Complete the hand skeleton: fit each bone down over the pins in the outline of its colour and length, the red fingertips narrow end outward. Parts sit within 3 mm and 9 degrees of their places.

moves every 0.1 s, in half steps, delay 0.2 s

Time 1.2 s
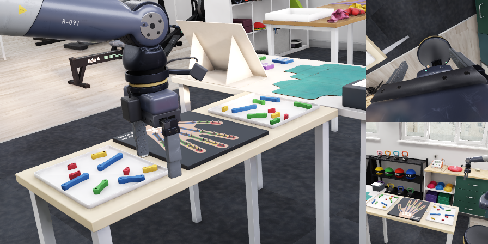C518 R479581449500600499548500413110e411493409

hold
B501499501
B504497504
R500500498 B507494509
B511491514
B515488518
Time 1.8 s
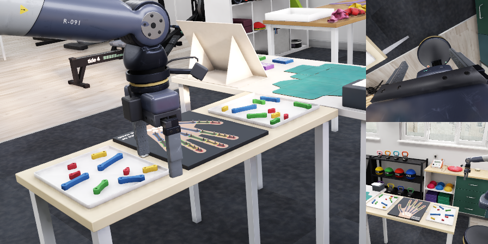C518 R480581450500600499550499413110e413493409

B519486522
B522483526
B525481530
B529478535
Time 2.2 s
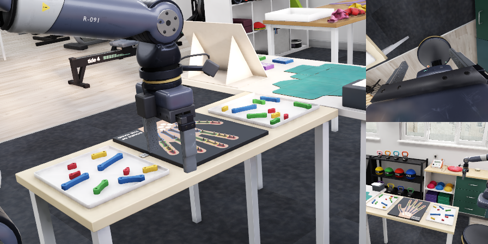C518 R486581454500600499555499417110e422493409

B533476539
B536473542
B539471546
B541469549
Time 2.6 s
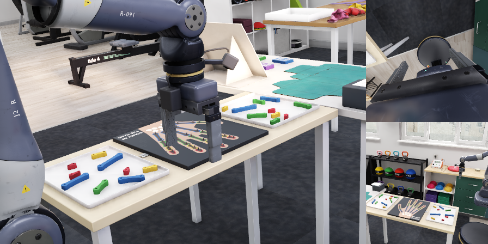C518 R497581462500600499564499423110e438493410

B544468552
B547466555
B550464559
B551463561
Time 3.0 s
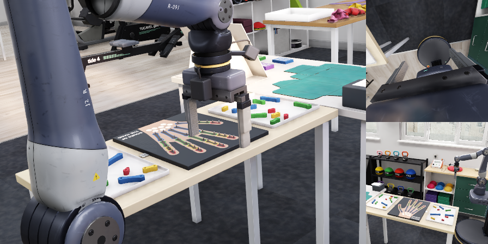C518 R509581475500600499576499434110e460493414

B553462562
B556460565
B557459567
B558459568
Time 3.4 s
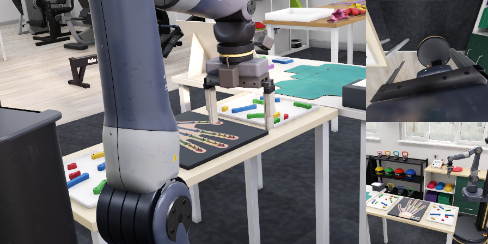C518 R522581493500600500587499450110e484493424

B559458569
B561457571
B561457571
B561457572
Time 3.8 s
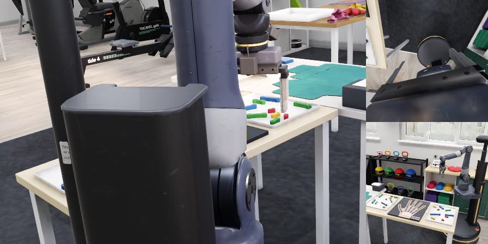C518 R531581515500600500595500469110e509493440

B561457572
B561457571
B562457571
B560457570
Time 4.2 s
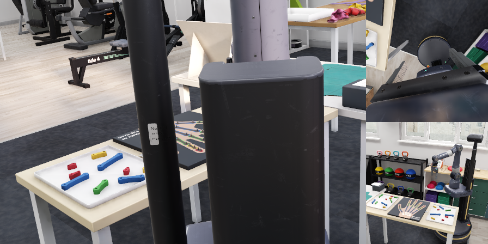C518 R535581540501600500600499491110e530493462

B559458569
B558459568
B558460567
B555461565
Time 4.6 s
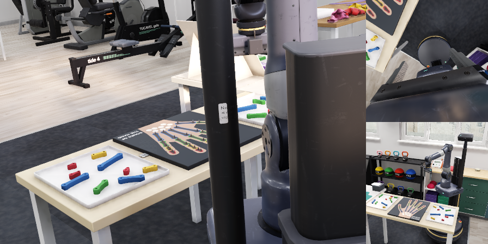C518 R534580564501600500599499512110e546493487

B554461563
B551463560
B549465557
B547466556
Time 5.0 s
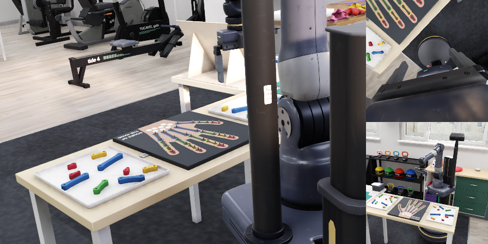C518 R529581586501600500595500531110e555493512

B544467553
B541469549
B539471546
B536473543
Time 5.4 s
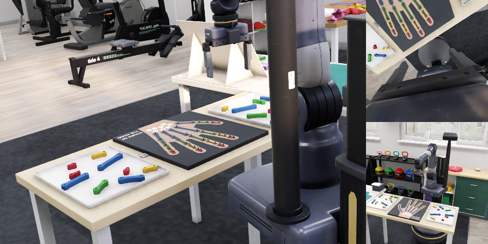C518 R522581603501600500589500545110e559493533

B532476538
B528479534
B525481530
B522483526
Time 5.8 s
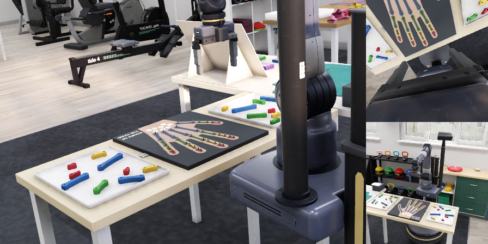C518 R514581614501600500583500556110e560493550

B519485523
B515488518
B511491513
B507494509
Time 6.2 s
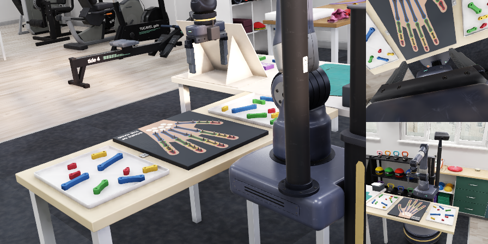C518 R510581621501600500579500561110e559493560

B504497505
hold
hold
hold
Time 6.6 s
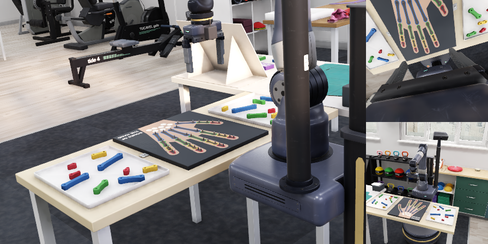C518 R508581622501600500578500563110e559493562

R495504493500496500460
R485512483500492500460
R466530464500484500460
R448544445500476500460
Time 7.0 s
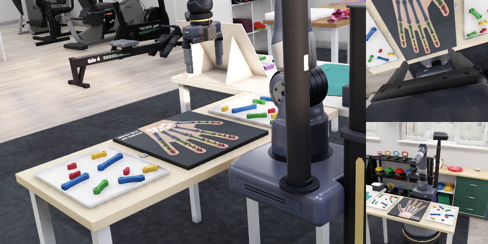C518 R507582620501600500576499565096e559493562

R438552433500470500460
R433554428500468502460
R431556426500468502460
R433556428498468502460
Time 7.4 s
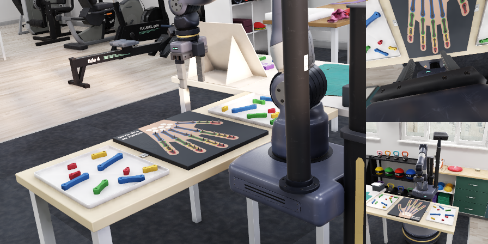C518 R494593607501600501561499579060e553493565

R433558428498468500500
R433556428500468500500
R433556428500468502500
R433556428498468502500
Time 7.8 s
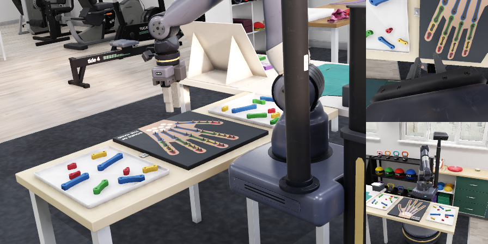C518 R479605592501600501540499592024e541495567

R431556428498468502500
R433556428500468502500
R433556428500468502500
R435554430500468502500
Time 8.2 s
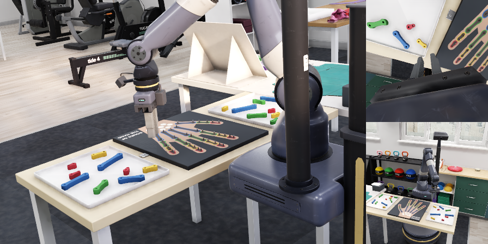C518 R464617577501600501517499599020e524501566

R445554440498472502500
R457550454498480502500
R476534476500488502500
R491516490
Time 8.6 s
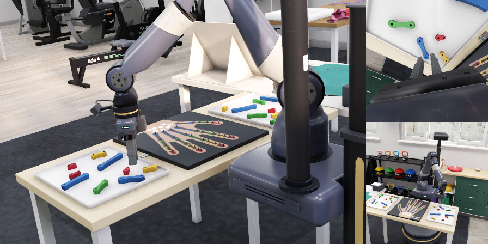C518 R451629564501600500497500600020e509509561

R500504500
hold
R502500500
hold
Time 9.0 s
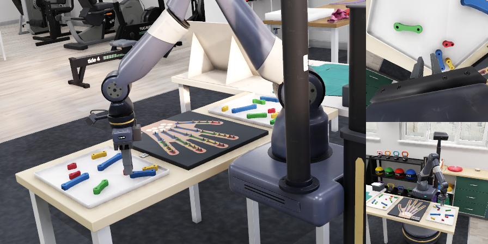C518 R450631563500600501495499600020e507511561

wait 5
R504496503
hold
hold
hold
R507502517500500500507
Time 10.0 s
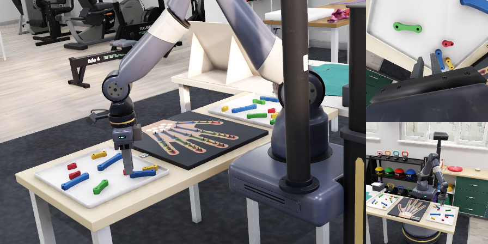C518 R450631563500600500495500600020e507510561

R513504533
R513506541
R512504537500498500500
R510502524
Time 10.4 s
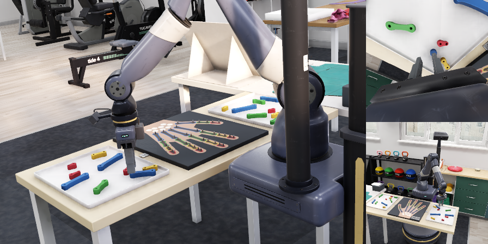C518 R452632569500600500495500600027e508510563

R505500509
hold
hold
R502510500
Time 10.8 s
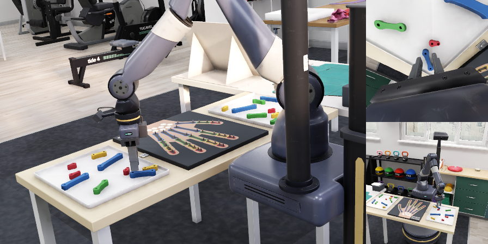C518 R453633571500600500494500600027e508510565

R502520500
R502526500
R502522500
R502512500
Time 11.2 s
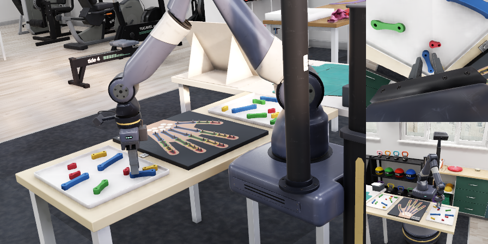C518 R453636571500600500494500600027e506512565

hold
R502500500
R502500500500500500473
hold
hold
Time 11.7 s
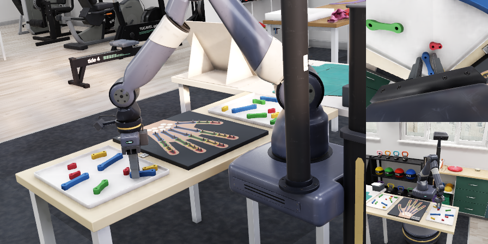C518 R453638571500600500494500600027e504513565

hold
hold
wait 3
R502486500
R502472500
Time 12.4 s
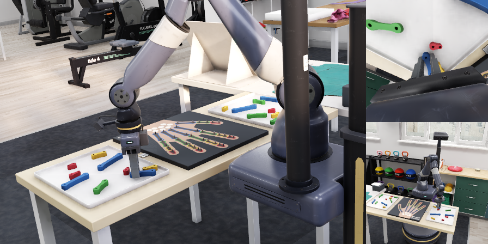C518 R453638571500600500494500600018e504513565

R503460505
R506456515
R513460541498502500500
R521468568
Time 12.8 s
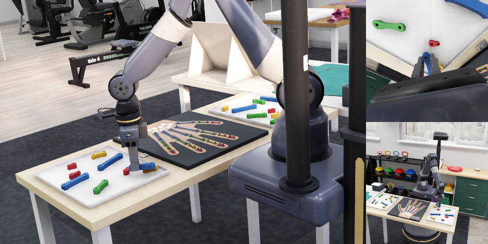C518 R454631573500600500494500600018e509509565

R527480592500504500500
R532494601502504500500
R533500603502504500500
R533500605500504500500
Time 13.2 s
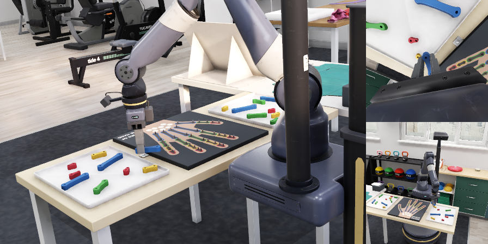C518 R459626591500600499496501600018e515507574

R531498605500504500500
R531498607502504500500
R533498605502504500500
R533500603502504498500
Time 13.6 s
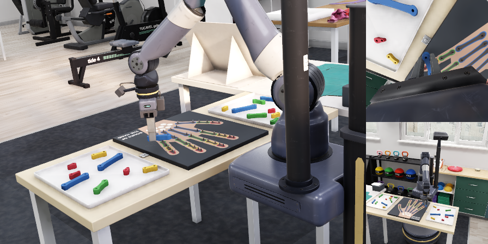C518 R466626613500600499500501600018e517508584

R533500603500504498500
R533498605500504500500
R533498605502504500500
R531500605502504500500
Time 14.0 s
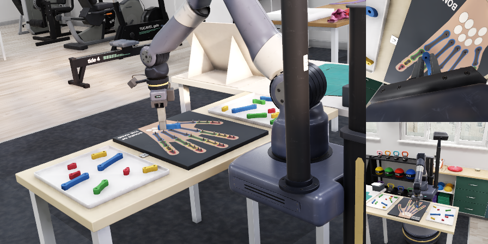C518 R473626636501600499503501600018e520511595

R531504605500504500500
R532508601500504500500
R527514584502504500500
R522518564
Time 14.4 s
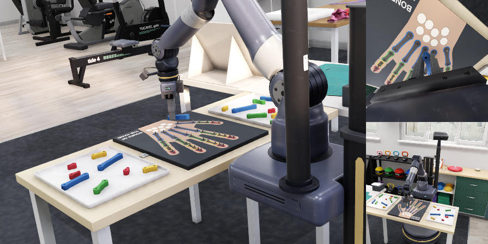C518 R480627658500600499506501600018e522517607

R512514537
R506510513
hold
hold
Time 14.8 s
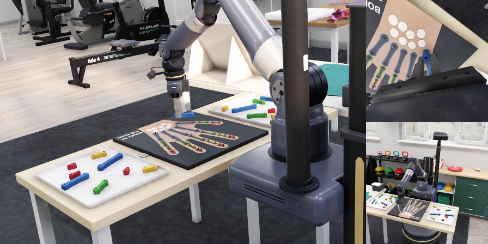C518 R483631667500600499507501600018e522521613

hold
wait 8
R503504496
R503510496500502500500
R502514498
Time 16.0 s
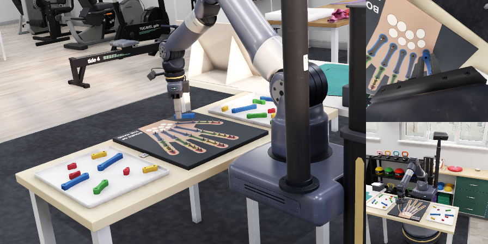C518 R483631667500600500507500600018e522521613

R502514498
R502514498
R502512498
R502508500
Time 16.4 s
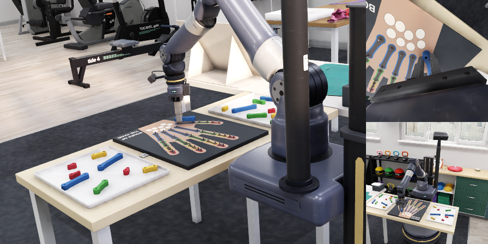C518 R484634667501600500507500600018e521523614

hold
hold
R500500498500500500510
R500500498500500500507
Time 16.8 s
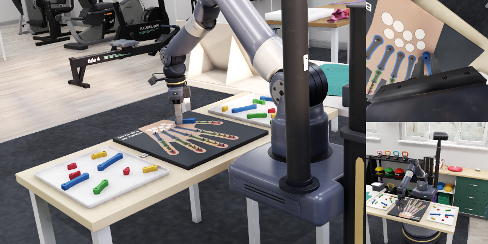C518 R484636667500600500507500600018e521523615

hold
R502498500
hold
hold
hold
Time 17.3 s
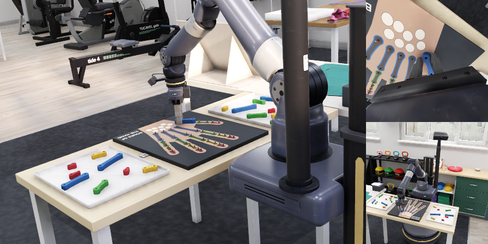C518 R484636667500600500507500600025e521523615

R502488498
R502476498
R499468496500498500500
R494464489500494500494
R481466470500486500500
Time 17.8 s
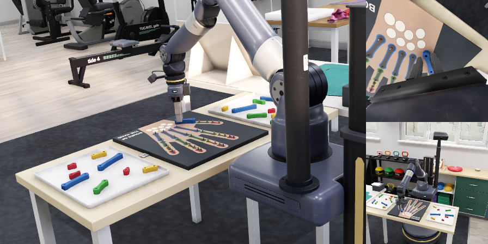C518 R483632667501600500507500600025e522522613

R466474450500478500500
R454484434500472500500
R450494425500468500500
R448498424500466502500
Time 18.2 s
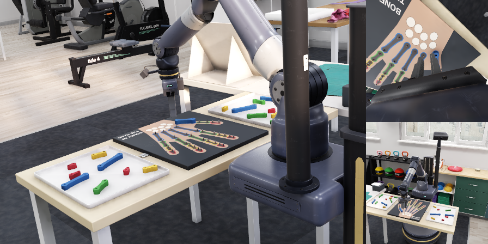C518 R476626657501600500492500600019e520518606

R448498424500466502500
R450498423500466500500
R450498423500466500500
R448500424500466500500
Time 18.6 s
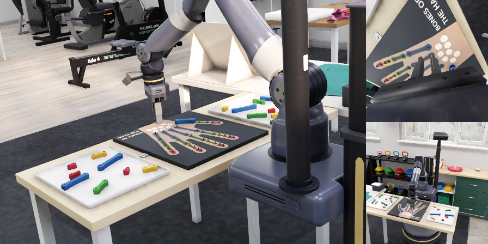C518 R464626641501600500466500594019e515516598

R448500424500466500500
R450498425500466502500
R450498425498466502500
R448498424498466500500
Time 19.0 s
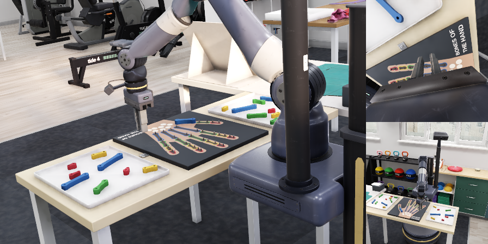C518 R452626625501600501443500582019e509516590

R448500422500466500500
R448504422500466502500
R449510427500466502500
R458518438500472500500
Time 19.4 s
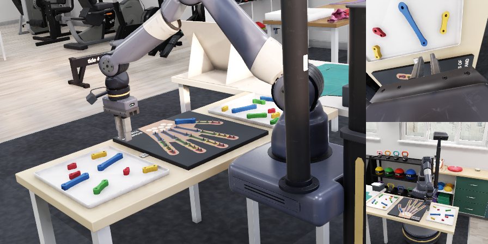C518 R440627608501600500424500565019e503518583

R469524452500478500500
R484522473
R495514491498496502500
R500506500
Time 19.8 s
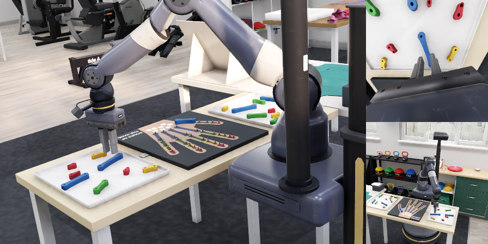C518 R433632598501600501414500552019e497522578

hold
hold
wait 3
R504498501
hold
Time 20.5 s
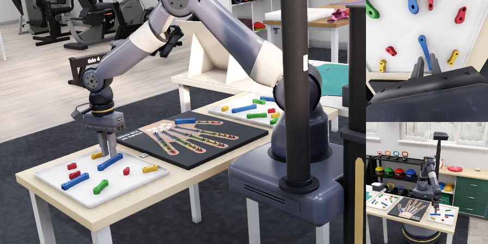C518 R432633598500600500414500551019e496523578

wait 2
R502508500
R502520500
R502524500
R502522500
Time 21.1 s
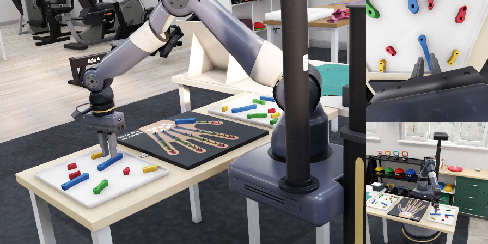C518 R433634598500600500414500551019e496524579

R502512500
hold
hold
R502498498502500500481
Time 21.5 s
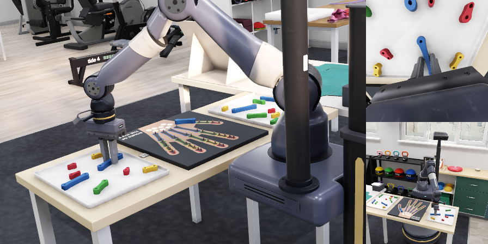C518 R433638598500600500414500551019e494525579

hold
hold
hold
hold
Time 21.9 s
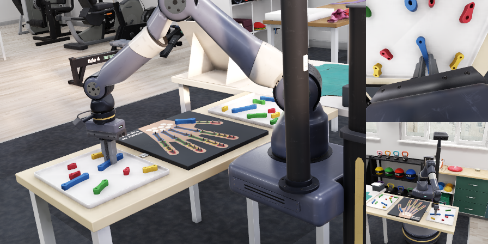C518 R433638598500600501414500551011e494525579

hold
R502486500
R504472501
R505460505500502500500
R512456510500508500500
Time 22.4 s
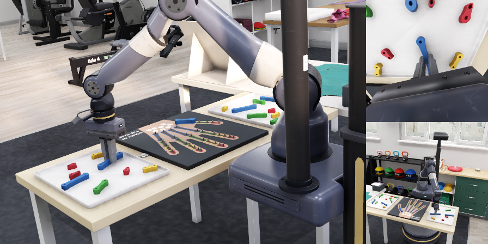C518 R433635598500600501414500551011e495524579

R532458530498528500500
R553466549498546500500
R570480566500558500500
R577494572500566500500
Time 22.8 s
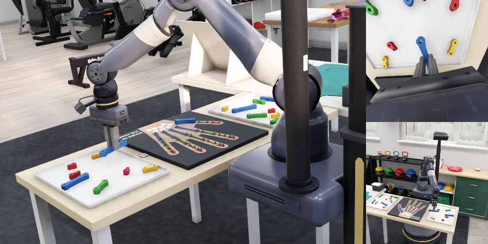C518 R439627604500600500426500567011e502518581

R581498576500570500500
R581498576500570498500
R582498579500570498500
R581500576502570500500
